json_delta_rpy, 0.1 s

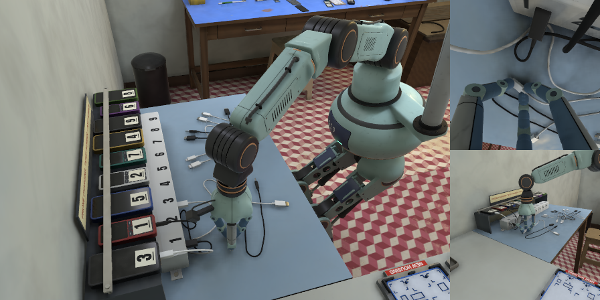R 537 399 20, 1 4 -100, -24 -97 -4, 14, tips 0 -29 145, 7 2 146, -8 2 146. Base. Camera 659 833 672, -18 -73 -66, -97 24 0

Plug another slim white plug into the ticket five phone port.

{"arm": {"position": {"x": -0.4, "y": -0.7, "z": 2.8}, "rotation": {"roll": 4.0, "pitch": -1.0, "yaw": -0.5}, "grip": 0.12, "index": {"index_x": -1.3, "index_y": -0.6, "index_z": -0.4}}}
